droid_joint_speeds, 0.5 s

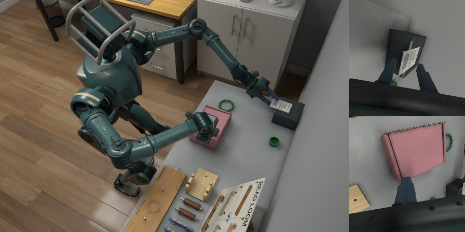R joints 105 37 -100 85 -63 69 53, 533 -102 122, 7 43 -90, 13 89 44, 0. L joints 103 30 -123 69 -129 23 -20, 750 199 88, 85 -15 -50, 49 -9 87, 46. Torso joints 264. Base. Camera 692 -789 1127, -27 57 -78, 93 35 -6

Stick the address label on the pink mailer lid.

[0.00, 0.00, 0.00, 0.00, 0.00, 0.00, 0.00, 1.00, 0.01, -0.05, -0.05, -0.06, 0.06, -0.04, -0.01, 0.58, 0.001, 0.000, 0.000, 0.000]
